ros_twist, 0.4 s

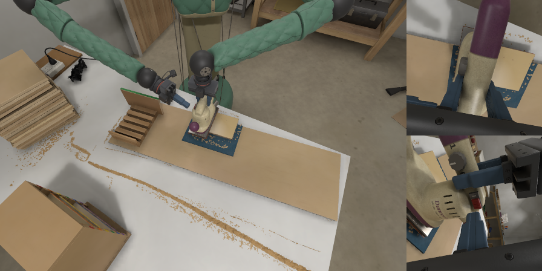R 755 -124 972, 60 77 -22, 14 17 97, 0. L 735 -49 959, 0 1 -100, 43 90 0, 34. Base. Camera 1306 -76 1669, -49 1 -87, 8 100 -3

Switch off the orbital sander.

right_twist: {linear: {x: 0.000, y: 0.001, z: 0.000}, angular: {x: 0.00, y: 0.00, z: 0.00}}
right_gripper: {position: 0.000}
left_twist: {linear: {x: 0.000, y: 0.000, z: 0.000}, angular: {x: 0.00, y: 0.00, z: 0.00}}
left_gripper: {position: 0.024}
cmd_vel: {linear: {x: 0.000, y: 0.000}, angular: {z: 0.000}}
